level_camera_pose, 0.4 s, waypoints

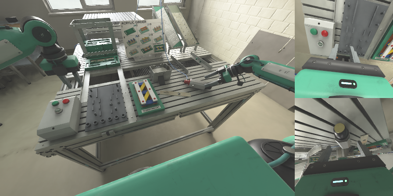R 388 417 536, -66 71 25, -35 0 -94, 86. L -328 301 361, 0 100 1, 95 0 31, 37. Camera 483, 0 74 68, 100 0 0
R597604384434571525465500406086 L418575340500600501595500531037

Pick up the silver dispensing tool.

R586616388434571525465501406086
